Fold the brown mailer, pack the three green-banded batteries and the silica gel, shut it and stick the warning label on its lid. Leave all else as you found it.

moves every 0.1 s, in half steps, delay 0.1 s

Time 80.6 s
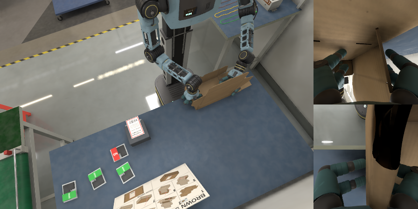C566 R536751368502600500592498539011t519495608i519522609m481522608r481495606e483698423 L593742379455560434576486436077t519547631i519454631m481453631r481547631e626688488

R509524507t500503498i500496498m500496498r500504498 L498512501
R509520507t500506496i500491495m500490495r500509495 L498502501i500487499r500495501
R509518507t500508494i500488493m500488493r500511492 L498492501498500496500
Rm500490495 L498482501t499501501
Rt500509495m500493495r500512493 L497478499r500494501
Lt499500500i500501500
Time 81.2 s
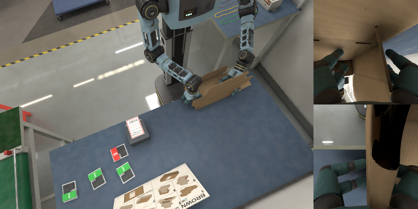C566 R536751368502600500592498539004t519496607i519516606m481516606r481496606e483698423 L593741379455560434576486436086t519547631i519445631m481453631r481547631e626688489

Li500509501r500495500
Li500510501
Li500508501
hold
Lt501500500r500497500
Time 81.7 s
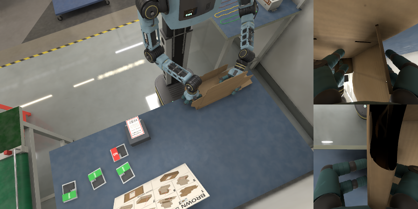C566 R536751368503600501592497539003t519497607i519517607m481517606r481498606e482698423 L593739379456560433576485437081t518547631i519450631m481453631r481546631e627687489

L513498505t501514500i500489500m500488500r500511501
L536494513t501517499i500487500m500487500r500515501
L569492524502500499500t500517499r500515500
L602490539504496498500t500510498r500512498e543458534
L611496550515484500500t500499500r500508498
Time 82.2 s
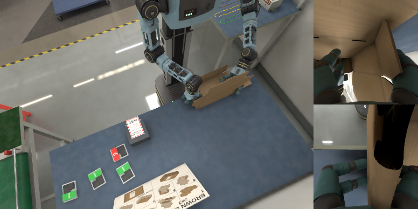C566 R537752368502600500592498539003t519498607i519517607m481518606r481498606e483698423 L598738381456560434576485436108t519565631i519441631m481442632r481560632e629685491

L599508557530464500500t500495501r500502499
L583518555546448500500t500494501r500497500
L575520548555438500500e494496520
L580516533559432500500e487512499
L588510521563428499500e486522473
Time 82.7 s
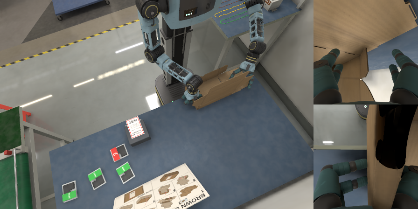C566 R537752368501600500592499539003t519498607i519517607m481518606r481498606e483698423 L616740391472575440590498456105t519560631i519439631m481441631r481561631e634679498

L595506507563426499500e494526446
L596504495565426498500e498528420
L591504473564428501500e497530383
L581504445564428501500
L558502418561432500500
